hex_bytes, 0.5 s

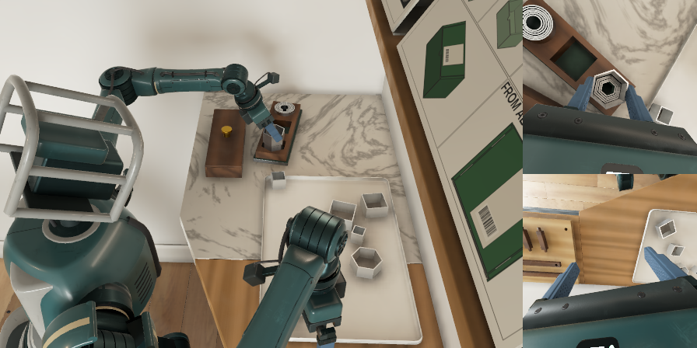R 75 739 501, 0 100 0, -27 0 96, 110. L 36 907 1245, 48 87 15, 31 -1 -95, 53. Base. Camera 986, 0 65 76, 100 0 0

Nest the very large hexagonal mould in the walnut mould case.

8008008008008008000007B17FE88B800800800980800800800
